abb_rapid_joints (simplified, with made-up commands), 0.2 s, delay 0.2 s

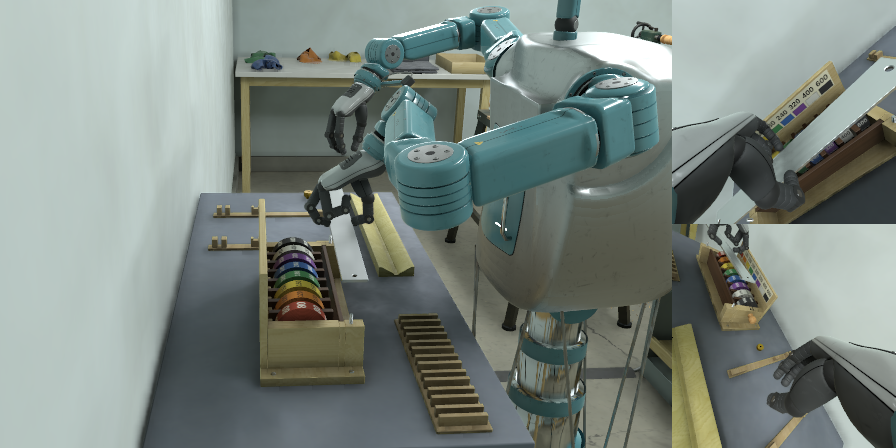R joints 51 105 -52 127 99 -43 -8, 366 -377 205, 0 0 -100, 85 52 0, 20, tips 15 29 125, 24 65 126, 6 64 126. L joints 81 25 -83 125 43 -105 96, 418 60 172, -1 0 -100, -100 -9 1, 19, tips 17 -21 107, 17 -70 108, 5 -41 64. Torso joints 361. Base. Camera 531 1236 601, -8 -94 -34, -100 8 3
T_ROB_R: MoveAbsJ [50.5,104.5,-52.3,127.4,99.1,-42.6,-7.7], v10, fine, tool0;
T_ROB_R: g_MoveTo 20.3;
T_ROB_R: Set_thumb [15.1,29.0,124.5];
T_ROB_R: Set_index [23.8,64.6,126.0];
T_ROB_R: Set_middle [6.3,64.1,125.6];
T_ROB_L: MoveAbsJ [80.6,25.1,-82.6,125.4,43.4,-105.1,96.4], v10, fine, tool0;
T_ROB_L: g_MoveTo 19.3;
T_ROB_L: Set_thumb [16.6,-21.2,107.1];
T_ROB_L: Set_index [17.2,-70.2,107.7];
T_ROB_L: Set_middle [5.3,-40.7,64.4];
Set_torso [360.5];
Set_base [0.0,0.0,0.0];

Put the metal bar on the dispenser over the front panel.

T_ROB_R: MoveAbsJ [50.6,104.7,-52.3,127.5,99.3,-42.6,-7.8], v10, fine, tool0;
T_ROB_R: Set_thumb [15.0,28.8,124.5];
T_ROB_R: Set_index [24.2,65.2,126.0];
T_ROB_R: Set_middle [6.3,63.9,125.6];
T_ROB_L: MoveAbsJ [76.5,25.7,-88.0,123.6,36.7,-100.5,97.7], v150, fine, tool0;
T_ROB_L: g_MoveTo 4.3;
T_ROB_L: Set_thumb [16.6,-26.0,105.5];
T_ROB_L: Set_index [17.7,-65.2,106.4];
T_ROB_L: Set_middle [5.4,-40.8,64.8];
Set_torso [359.6];
Set_base [-0.1,0.0,0.0];
